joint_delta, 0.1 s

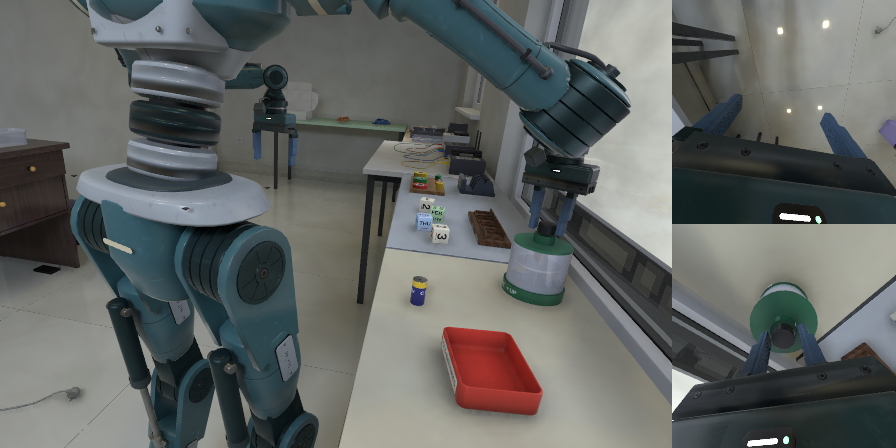R joints 20 54 -18 82 56 -91 20, 430 -472 142, 0 0 -100, 28 96 0, 39. L joints 47 40 -57 95 59 -94 44, 463 218 168, 0 0 -100, 0 100 0, 110. Torso joints 493. Base. Camera -394 -492 369, 82 48 -33, 52 -85 6

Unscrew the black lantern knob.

R486472546501466476764500
